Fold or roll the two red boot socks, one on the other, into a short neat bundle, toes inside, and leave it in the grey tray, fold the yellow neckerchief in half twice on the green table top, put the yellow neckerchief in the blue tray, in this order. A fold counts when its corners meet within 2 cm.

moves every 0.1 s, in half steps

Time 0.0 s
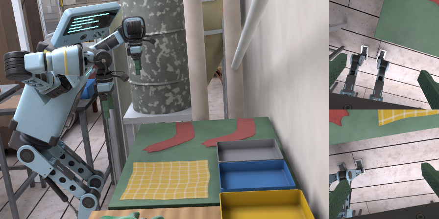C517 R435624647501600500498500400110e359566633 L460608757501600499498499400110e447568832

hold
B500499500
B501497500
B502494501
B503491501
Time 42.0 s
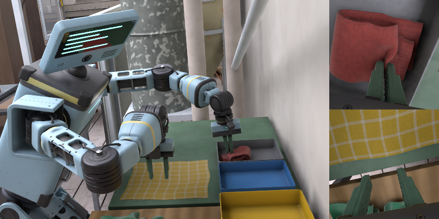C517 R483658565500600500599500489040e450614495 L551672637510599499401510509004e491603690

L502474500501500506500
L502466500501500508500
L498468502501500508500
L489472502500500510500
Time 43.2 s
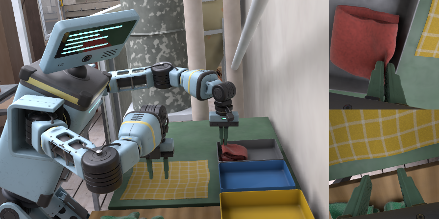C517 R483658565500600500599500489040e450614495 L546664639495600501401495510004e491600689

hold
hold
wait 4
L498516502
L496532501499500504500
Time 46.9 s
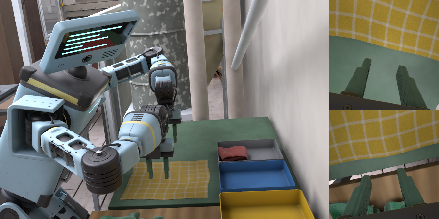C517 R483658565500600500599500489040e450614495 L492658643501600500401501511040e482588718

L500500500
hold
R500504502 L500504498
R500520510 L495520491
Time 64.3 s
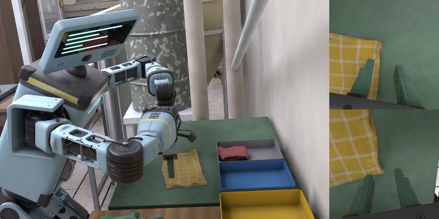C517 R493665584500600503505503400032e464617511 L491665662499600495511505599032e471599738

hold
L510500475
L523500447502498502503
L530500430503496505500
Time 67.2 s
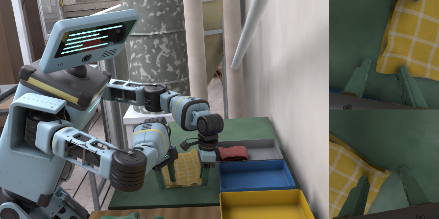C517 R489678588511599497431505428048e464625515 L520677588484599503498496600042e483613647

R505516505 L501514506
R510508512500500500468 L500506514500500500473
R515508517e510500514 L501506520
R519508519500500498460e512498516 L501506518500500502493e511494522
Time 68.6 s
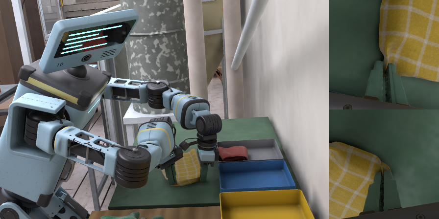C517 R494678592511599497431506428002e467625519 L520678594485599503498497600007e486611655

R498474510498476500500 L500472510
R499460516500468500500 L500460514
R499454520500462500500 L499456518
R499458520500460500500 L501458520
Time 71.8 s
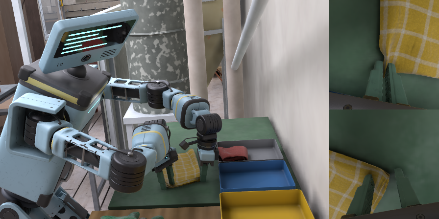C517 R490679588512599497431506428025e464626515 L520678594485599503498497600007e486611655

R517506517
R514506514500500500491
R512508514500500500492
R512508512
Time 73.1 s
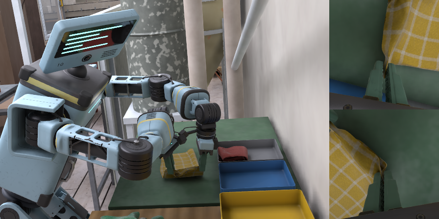C517 R493668598513599502459507409003e470619522 L520668599485599503498497600007e489606663

R499454557502438500500 L500456551
R499464565500438500500 L498464559
R498472571500436500500 L499472565
R499484579502436498500e521486558 L500484571502500500500
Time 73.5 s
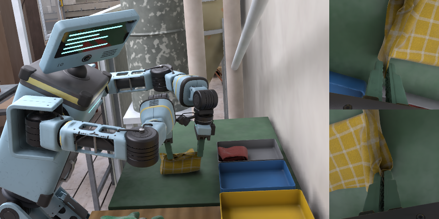C517 R493660612510599507506507400003e475615532 L520659612485599503498497600007e491600677

R499496581506440499500e518492562 L500498575504500501500
R497510579506448499500 L498510573506500501500
R498518573506458499500 L499518567506500501500e498500550
R498520562506466499500 L499520557506500501500e495498544
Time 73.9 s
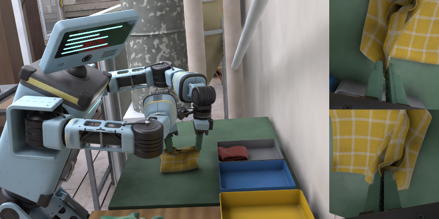C517 R493661629506599514544510411003e478615545 L519661627485599506498493600007e491599691

R498518550504474499500 L499518544
R499510528504484499500 L500512526
R501504508
R500500500500500500500
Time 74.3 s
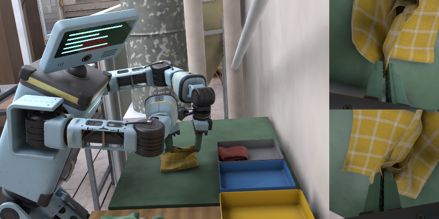C517 R492664636505598517555511417003e478617550 L519664634485599508498492600007e490600696

hold
hold
hold
hold
hold
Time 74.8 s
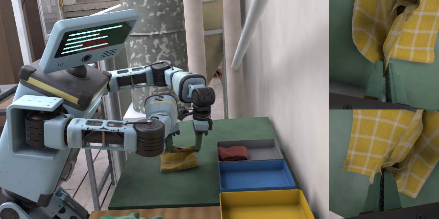C517 R492664636505598516555511417003e478616551 L519664634485598508498492600007e490600696

R493510515502500500500 L493508517504500501500
R489520533506500501500 L489518533506500501500
R487524542506500501500 L487524540506500501500
R487522542506500501500 L488524538506500501500
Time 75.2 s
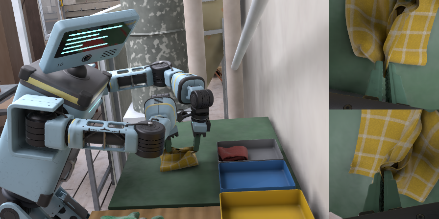C517 R491666641505598519554513417003e478619555 L518666638484598511498489599007e490601700

R488524538506500501500 L490524537506500501500
R490526535508500499500 L492526533506500501500
R495524530506500499500 L495524528506500499500e498502510
R496520522506498501500 L497520520
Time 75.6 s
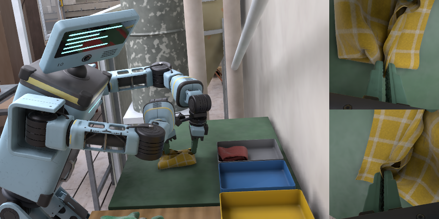C517 R489672650505597524554517418003e477624560 L515672646484597516498484599007e489603704

R498510510 L500510510502500500500
R499504504
L500500500
hold
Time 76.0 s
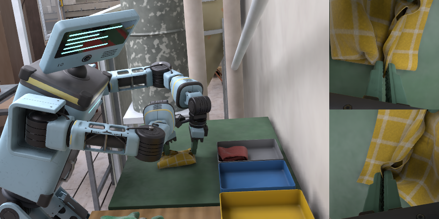C517 R489674651504597525555519419003e477625560 L515674648484597516498483599007e489603705

R498496498498502500500 L500496498
R498476489494506501500 L500474490494500499500
R497452479489512502500e508462499 L499450482488500498500
R497434469486518502500e511446498 L498434473486500500500
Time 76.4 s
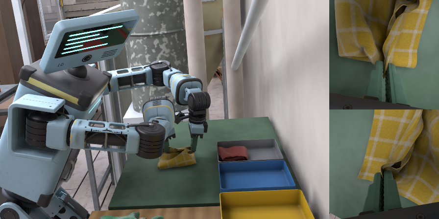C517 R488669649505598521550515415003e478621560 L515668646485598512498487599007e488601706

R497430457484524501500 L496430463486500500500
R496436440486534502500 L496436449488500500500
R496446428491544503500 L497448435492500501500e507472461
R497462418496548501500 L499462423
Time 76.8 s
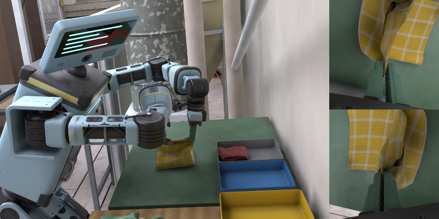C517 R487654637508599510527508404003e479611554 L514654635484599503498496600007e489595702

R496478412498550502500 L498476416
R497496410498552502500 L498496415
R498510413498550502500 L500510415
R499522419500544500500 L501520421e503512421
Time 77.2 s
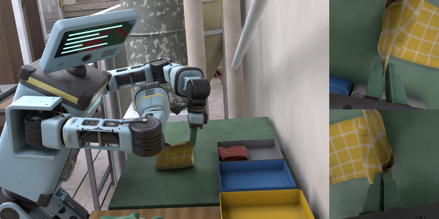C517 R487653617511599506489507401003e477612538 L514653617484599503498496600007e491595685

R500524429500536500500e480510436 L499524431e497510433
R500520441498530502500 L499520445
R501514458498522500500 L501514460
R500512478500512500500 L502512478
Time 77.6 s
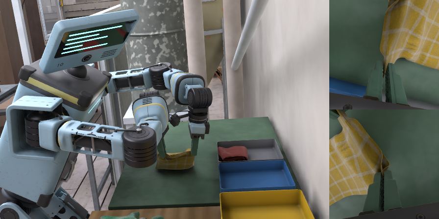C517 R487657604512599503467507406003e473614526 L514657604484599503498496600007e490598672

R499504494500504500500
R500500500 L500500500
hold
hold
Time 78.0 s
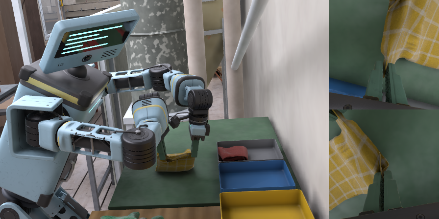C517 R487658603512599503465507406003e472614525 L514657603484599503498496600007e490598671

hold
hold
R500500500500502500500
hold
hold
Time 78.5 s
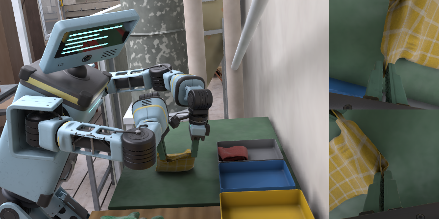C517 R487658603513599503465507407003e472614525 L514657603484599503498496600007e490598671

R498494514500488500500 L500494514
R496484534500470500500 L498486534
R497476552498456502500 L498480550494500499500
R498476561493450503500 L496482560488500500500e502488585
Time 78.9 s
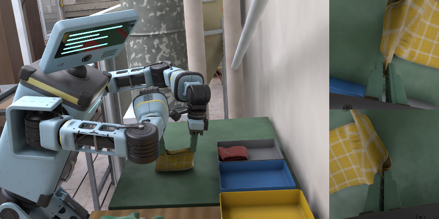C517 R486654611511599504489505401003e475612531 L513654611485599500498499600007e491597679

R497482566489448502500 L497486566482500501500e497494601
R497488568485448504500 L499490567476500500500e492510608
R499496569483450505500 L499498567471500501500e483520615
R501504569483454505500 L501504567469500501500e476526610
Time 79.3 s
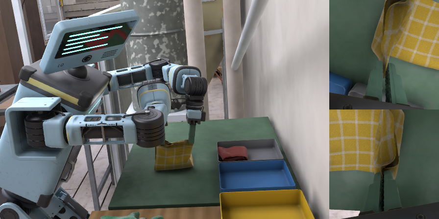C517 R486652626507600495526494404003e479608549 L513653626485597482498518598007e489598702

R501512567483456505500 L500510563472500499500e469526602
R500520563485460506500e498484585 L498518559478500500500
R499524555489470506500e495476570 L500522549484500501500
R499524544493478505500e494484558 L500524538490500500500
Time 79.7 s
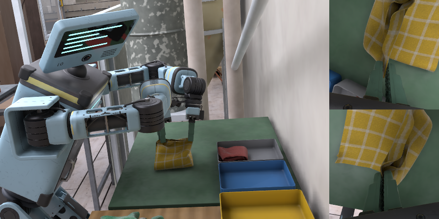C517 R486656639505599486551485415003e479604568 L513657638485593467498533594007e482604721

R500516526498486502500 L500516524
hold
R502500500500500500500 L502498500500500500500
L500500498
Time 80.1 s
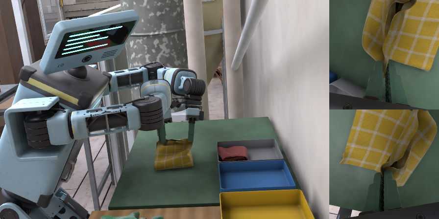C517 R486658641505599486555485417003e478604572 L513658640485593466498534594007e481605724

hold
hold
R498512512504500501500 L499510516506500501500
R498524526510500500500 L499522530512500500500
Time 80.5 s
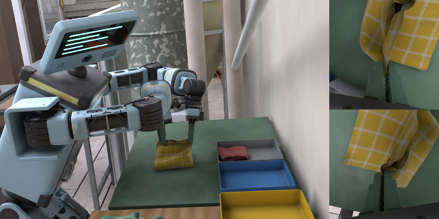C517 R486660643505599488554487417003e478605573 L513660642485594469498531595007e481606724

R497534532514500500500 L498530538516500501500
R497538532516500501500 L498532538520500499500
R497540530520500499500 L499536532524500500500
R498540526522500500500 L500538526528500501500e512492478
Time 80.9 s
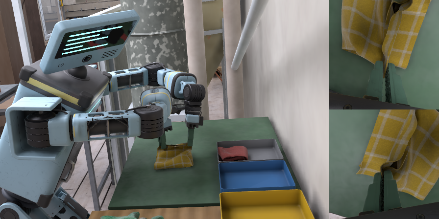C517 R485668650505600501554498416003e478611573 L512667650484598484498515599006e481606724

R499538520522500500500 L501536520528500501500
R501530516518500501500 L502528514522500500500
R498518510 L501518508512500498500
L499504504504500499500
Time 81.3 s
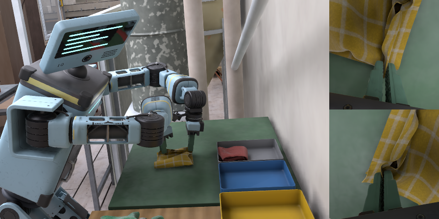C517 R485673653505599511554507416003e478617570 L513673652485599498498502600006e483605719

hold
R500500500502500500500
hold
hold
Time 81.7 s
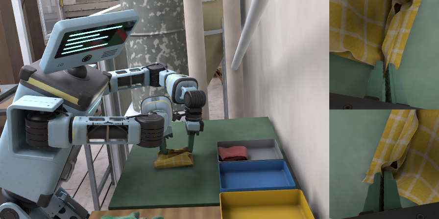C517 R485673653505599512554507416003e478617570 L512672652485599498498502600006e483605719

R500508500504500501500 L500508498508500499500
R500514500510500500500 L500516498516500501500
R500518500512500500500 L501518496518500501500
R497514504510500500515 L500516498516500499512
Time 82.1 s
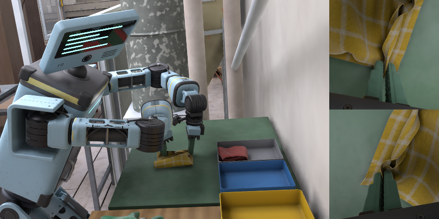C517 R485676653505598518554513417004e478620567 L513675652484598508497491600006e485606714

R494508509506500499500 L501508508510500500500
R491500515502500500526 L499500516504500501530
R489496518 L499496520
R489496518 L498494522
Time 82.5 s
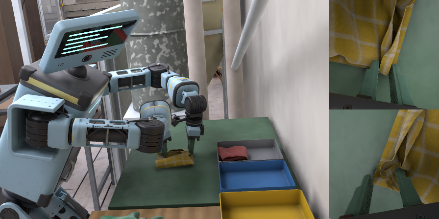C517 R483676656505598520554514417036e477621568 L512676655484598511497488599025e485606714

R484494524 L501490520
R481488529e497488528 L501482520
R484470526e500478524 L499464518
R487450516e502474514 L499448508
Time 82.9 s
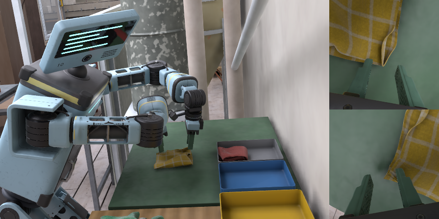C517 R480672662505598520554514417036e477619573 L512670659485598511497488599036e484603718

R494440489498510500503e507466497 L501442482
R496442461494522501507 L504448454498500502507e511474471
R495462434489536502500 L502468427494502501500e521484447
R491484419488546502504 L503488409492502501511e523498437
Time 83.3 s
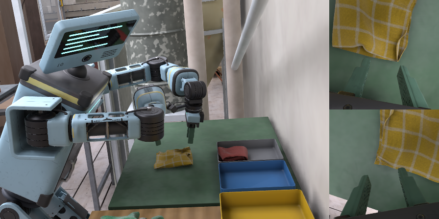C517 R478661652508599513536510407047e479612569 L513660648484598509498491600047e486598713

R487494419486548502500 L501498409493502503500e521506433
R488496427486544502503 L501498419493502503503e516506440
R488498437488538502500 L501500431494500501500e513506445
R492498450491530503500 L501498443494500499500e509504455
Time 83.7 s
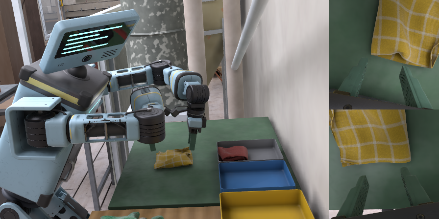C517 R476660637509600502505501400050e479610560 L513660631483598504499496600050e490599699

R496498473496516501500 L501498468e504500476
R499500492
hold
hold
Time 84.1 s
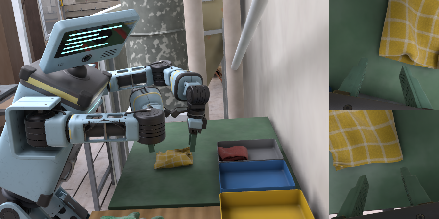C517 R475660634509600500501500400050e479609557 L513660628483599503499497600050e490599696

hold
hold
hold
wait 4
R505510521500500502490 L495508517
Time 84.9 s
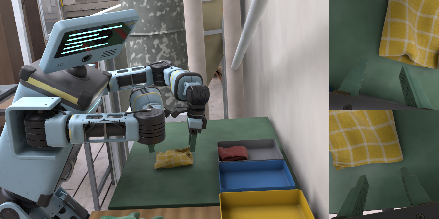C517 R476661635509600500501500400050e479609557 L513660628483599503500497600050e490599696

R511520544499498504476 L490518537498498498500
R514528561499496504500 L487524553496496497500
R518532566500496502481 L487526557496494497500
R516536563500496502500 L487534555496496497500
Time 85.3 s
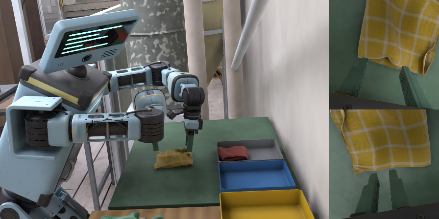C517 R479667648506600500503499400017e478613569 L510665640485599501496499600050e488602708

R511540555 L490540551496498497500e481512556
R508544538 L491546543
R504542523502500500500 L493544531
R502534512 L497538520
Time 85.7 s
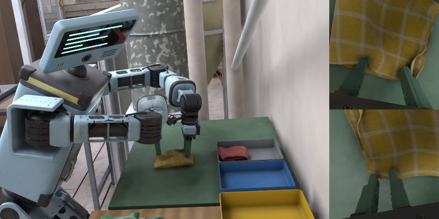C517 R480676655505600500504500400017e476618578 L509675648486599499496500600050e485606716

R501526508502500500497 L500530514
R499514506500498500508 L499518508
R498504502 L499504504
R498484498500500500500 L500484500
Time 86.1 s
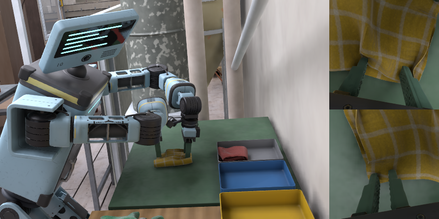C517 R480678656505600500505499400015e475619579 L508677649486599499496500600050e484607718

R499460492500502500510 L503460494
R496444473e513466472 L506444475
R490442452500500498515 L509442455502500502500e517466458
R487454431501500496500 L513454435504500503500
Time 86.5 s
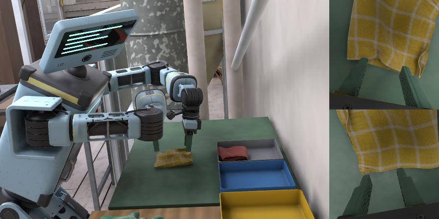C517 R479666649507600500504500400040e478613573 L510666643485599500496499600050e486602714

R487468421501500496511 L516468426506500503500
R488480425 L513480431503500505500
R490482440500500498500 L511482443502498502500
R493490466 L505490468
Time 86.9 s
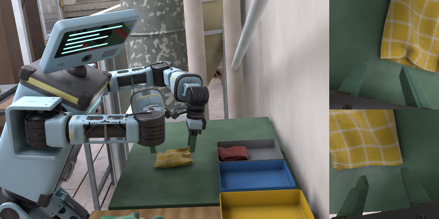C517 R476662635509600501504501400050e479611558 L513662630483599502495497600050e490601698

L502498490500500500500
L500502502
hold
R502500498500496500500 L501500504500496500500
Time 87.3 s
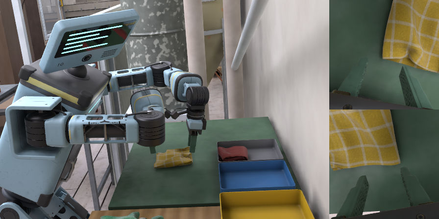C517 R476662634509600501504500400050e479611557 L513661629483598502495497600050e490601697

R513502492502476500500 L505502521500478500500
R527504484504456499500 L507506542500456502500e490496547
R538506480505438497500 L509508556500438502500
R544508481507428495500e496500453 L506508562500428500500
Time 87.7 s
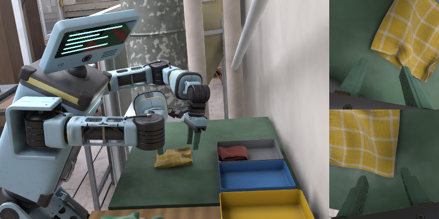C517 R483663630509599506541502409050e479611551 L514662638482598495459497591050e488600706

R551508484509424497500e495498459 L502510561498424500500
R559508487507424497500 L499510557498422502500
R562510494507424495500 L494510550500422502500
R565510501509422495500 L491508543500424502500e468498562
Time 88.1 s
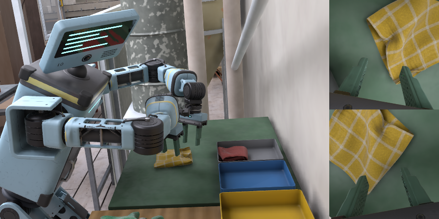C517 R496665628505599516584505446050e478612544 L513665650488598485415498553050e482601722

R566508507507424495500 L490508537500426502500e469494554
R563508512507428495500 L489506529500430502500e472498544
R554506515507438497500 L490504523500440502500e476500537
R543506511505452497500 L493504517500452500500e482498525
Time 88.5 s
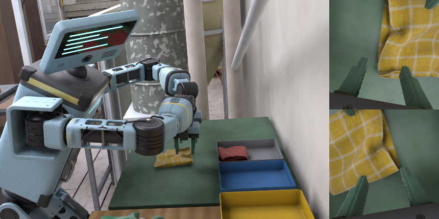C517 R508666631497598520600505493050e479614548 L511666656496598480400497507050e476601732

R523502506503472496500 L495502507500472500500
hold
hold
hold
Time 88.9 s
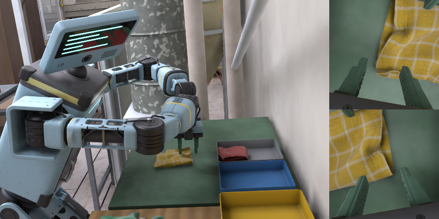C517 R510666631496598521600503501050e479614550 L511666657497598479400497499050e474600734

R501522504 L501522496
R501544508 L499544492
R498550510 L499550492
R499542506 L501542494
